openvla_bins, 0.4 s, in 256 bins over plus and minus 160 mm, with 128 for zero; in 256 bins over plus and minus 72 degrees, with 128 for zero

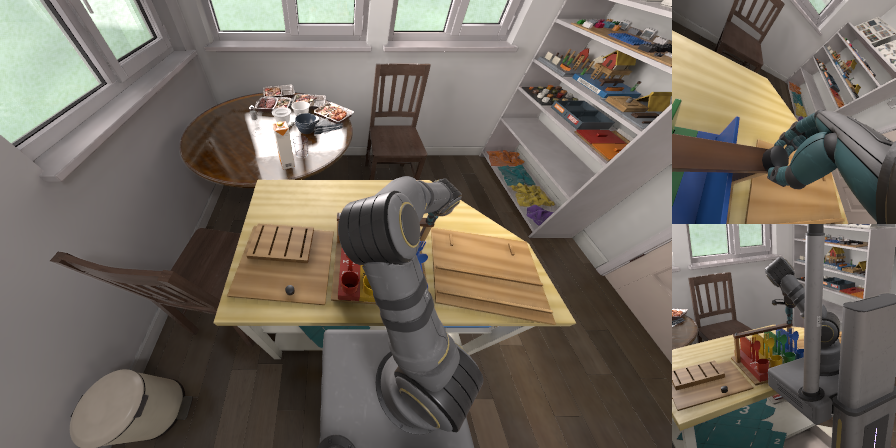R 302 -19 756, 0 62 79, 63 -61 48, 21, tips 8 22 104, 18 55 105, 3 55 105. Base. Head 0 52. Camera 751, 0 -62 -78

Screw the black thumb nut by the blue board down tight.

128 128 128 128 127 126 69 118 116 131 129 135 130 128 132 129 128 128 128 128 128
